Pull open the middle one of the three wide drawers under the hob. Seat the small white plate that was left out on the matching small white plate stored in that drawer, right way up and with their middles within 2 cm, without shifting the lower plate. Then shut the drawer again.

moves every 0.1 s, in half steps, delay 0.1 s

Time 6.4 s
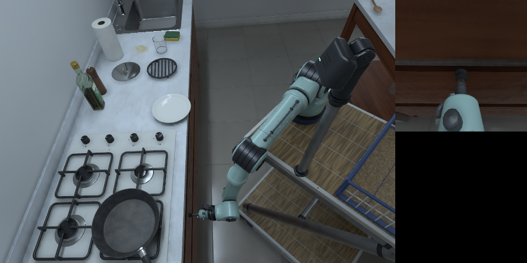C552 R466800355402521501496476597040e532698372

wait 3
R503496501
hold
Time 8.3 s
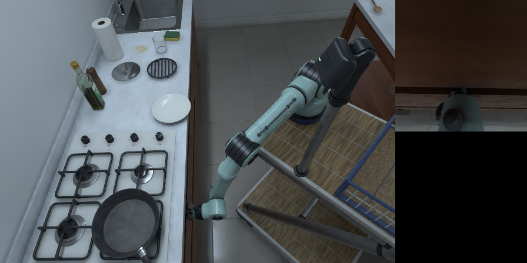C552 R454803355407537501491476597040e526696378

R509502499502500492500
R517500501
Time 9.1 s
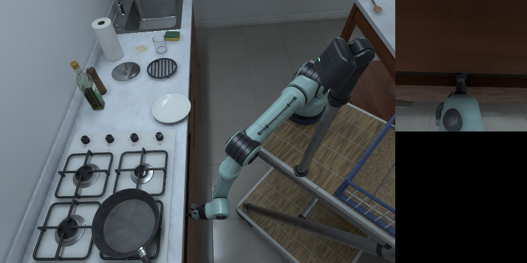C552 R460803355409542501490476596040e527693377

R555502501502494487500
R560502503502490480500
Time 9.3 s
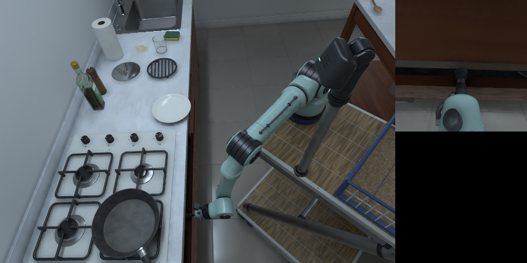C552 R466803355411546499486476596040e527689376

R572502502504488472500
R584502502506488468500
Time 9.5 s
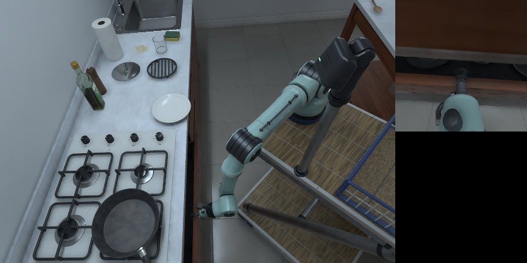C552 R471803355415552496482477595040e527687376

R593504501505486466500
R595504502504484465500
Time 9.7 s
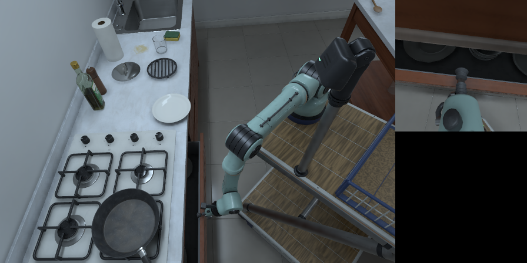C552 R480804354422562494474477594040e527681376

R595504502506486464500
R595504502508486464500
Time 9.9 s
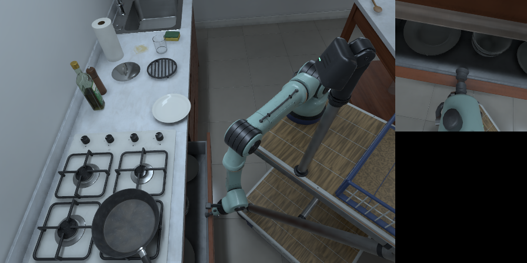C552 R490804354431572490466480592040e526676377

R594506500507486465500
R594506500507486465500
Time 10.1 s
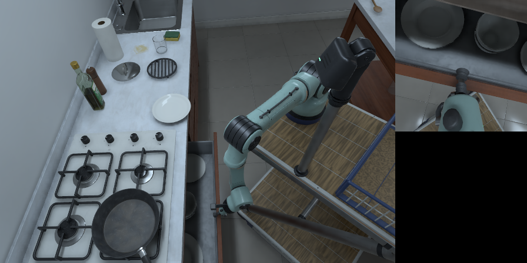C552 R500804354442581489459482589040e525672378

R595504502508486464500
R597504501508488464500e493486511
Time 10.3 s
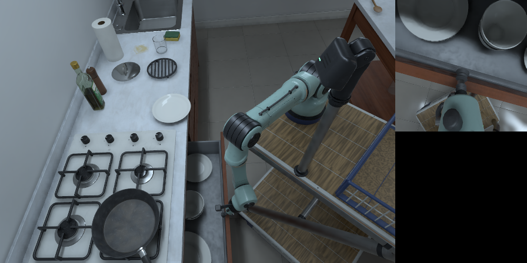C552 R510805354454588489452486587040e525670379

R597504501508488464500e487494517
R597504501508488464500e486500518
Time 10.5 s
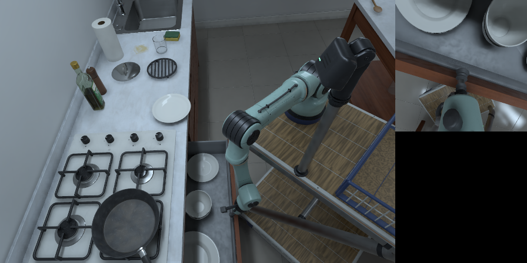C552 R520806354467594490447490584040e524668380

R598502498509486466500e498500504
R600502499509486466500e512498485
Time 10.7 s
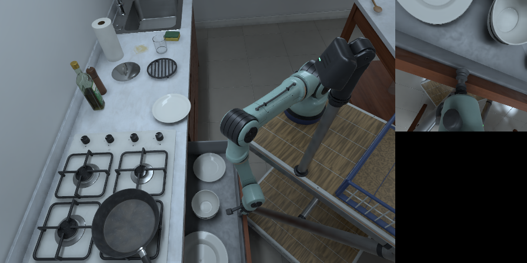C552 R533806354484598493441496580040e523667381

R598502498510488468500e522498475
R596502499510490468500e522502475
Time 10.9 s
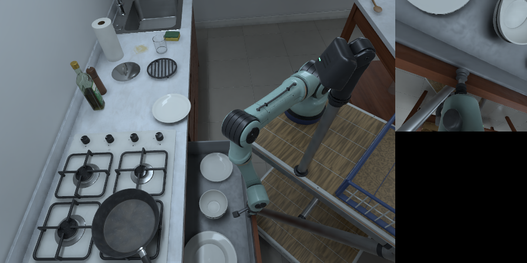C552 R541806354494600495437500578040e524667380

R582502499509490473500e522504475
R568500500508492479500e525502473
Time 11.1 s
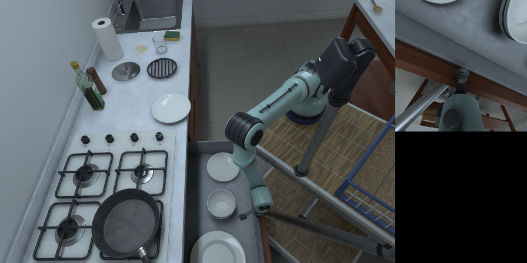C552 R551807354506600499435504576040e526667377

R545500500505496485500e521500477
R526500500504496491500e515500486
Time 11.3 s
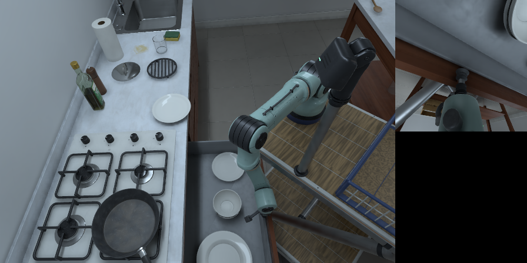C552 R557807354513599502433507574040e529668374

R510500501e506500494
R504498500500500500500e502500499
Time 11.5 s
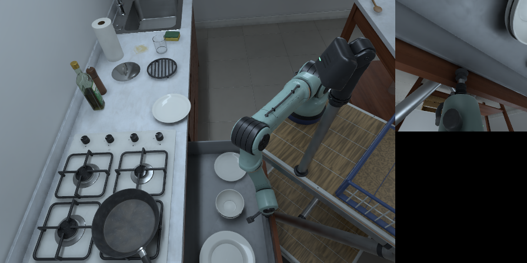C552 R559807354516599503432508573040e531668373

hold
hold
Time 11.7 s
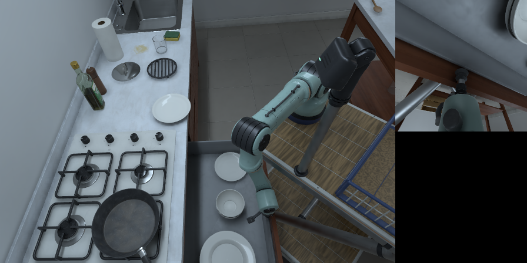C552 R559807354516599503432508573040e531668373

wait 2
R497490499
R491480496498500501500
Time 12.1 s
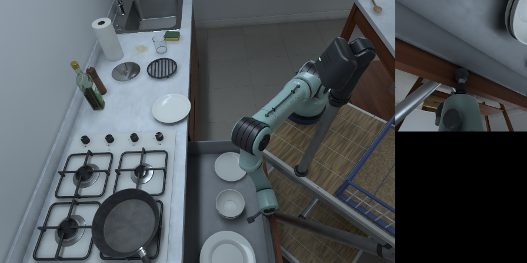C552 R559807354516599503432508573040e531668373

R473468491494502506500
R457458484490506511500
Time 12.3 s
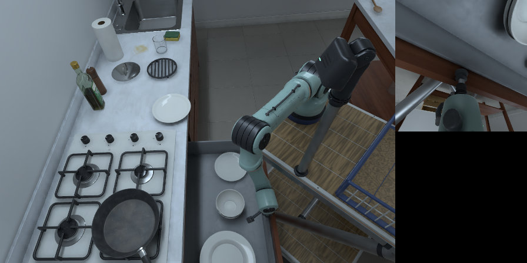C552 R558804353515599502433509573040e530664374

R440450479486508516500
R426446475484510519500
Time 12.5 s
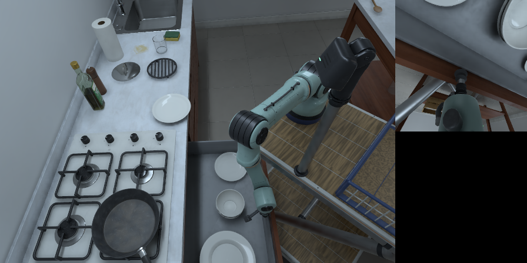C552 R552799351510599497434509575040e527659379

R414446476481510523500
R411446478481512523500e466468559
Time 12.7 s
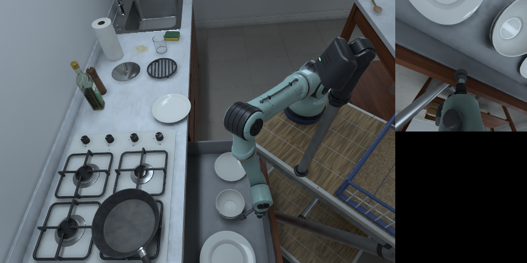C552 R545795349504600492436508576040e525657382

R410446483481514523500e469472559
R408446489481514523500e470474561
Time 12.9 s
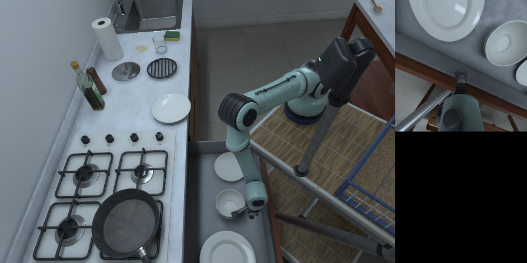C552 R535789347495599486438508578040e521654389

R412446498481514523500e466480571
R414444509483514522500e464484579
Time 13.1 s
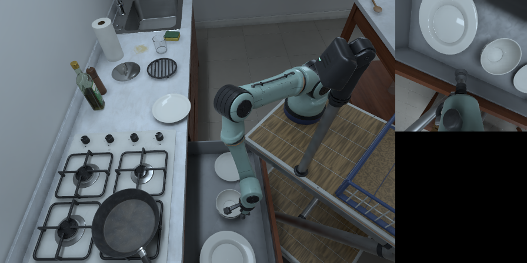C552 R523782345483596478443509582040e516649399

R416444524488516519500e473476573
R420442533492516517500
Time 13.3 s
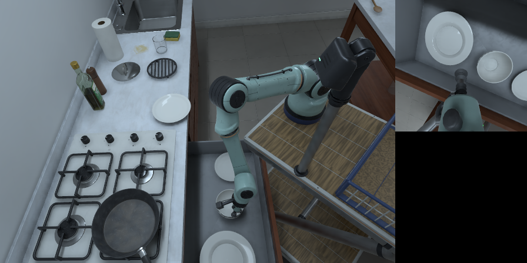C552 R515777346476594474446509583040e514648404

R427440545493516516500
R433442556496516512500
